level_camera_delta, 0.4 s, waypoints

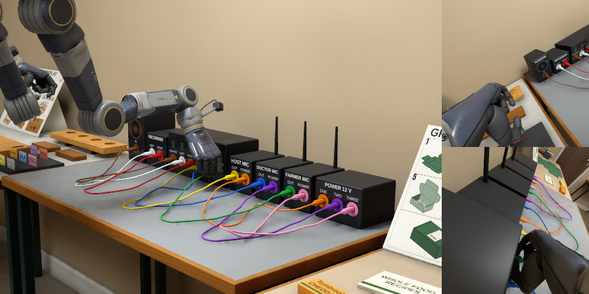R -28 470 1881, 3 97 25, 54 19 -82, 0, tips 16 36 106, 19 57 108, 7 45 63, -10 43 56, -22 42 51. L -588 293 2236, 24 97 -6, -77 15 -61, 12, tips 17 -27 106, 17 -66 108, 6 -43 74, -10 -40 66, -22 -39 59. Base. Camera 504, 0 20 98, 100 0 0

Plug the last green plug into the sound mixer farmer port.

R511498512499514501499t505523484i505476481m500500500r500500500l501500500 L501500500500500500501t500500500i500500500m500500500r500500500l501500499 B500500500
